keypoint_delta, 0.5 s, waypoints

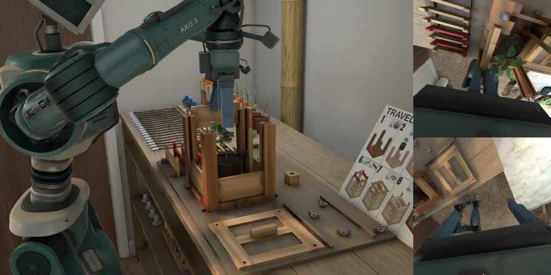R 25 242 832, 0 100 0, 3 0 -100, 110. L 4 378 1358, -28 96 -10, 33 0 -94, 7. Base. Camera 638, -1 33 94, 100 4 0

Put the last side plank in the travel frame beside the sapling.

R500501500 L488591536527474419518502443 B500500500
